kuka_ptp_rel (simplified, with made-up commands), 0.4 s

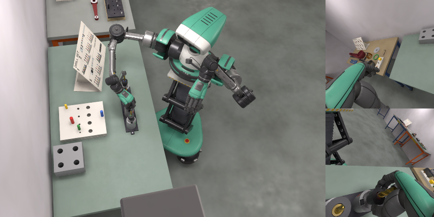R joints 111 75 -116 108 -54 62 112, 403 -246 140, -1 0 -100, 3 100 0, 35, tips 15 21 124, 24 71 126, 6 70 125, -10 43 56, -22 42 51. L joints 120 38 -59 92 82 -114 50, 437 154 539, 0 0 -100, -100 0 0, 96, tips 15 12 123, 21 -106 124, 4 -106 125, -13 -107 122, -28 -104 102. Torso joints 314. Base. Camera 1299 336 1834, -49 -19 -85, -47 88 8

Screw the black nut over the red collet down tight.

R: PTP_REL {A1 0.05, A2 0.42, A3 -0.03, A4 0.29, A5 -0.23, A6 -0.35, A7 0.49}
R: GRIP(38.7)
R: SET_thumb({thumb_x -3.4, thumb_y -16.0, thumb_z 2.8})
R: SET_index({index_x 1.3, index_y 11.2, index_z 1.5})
R: SET_middle({middle_x 0.0, middle_y 7.6, middle_z 1.2})
L: PTP_REL {A1 0.03, A2 -0.03, A3 0.01, A4 0.05, A5 0.02, A6 -0.04, A7 0.07}
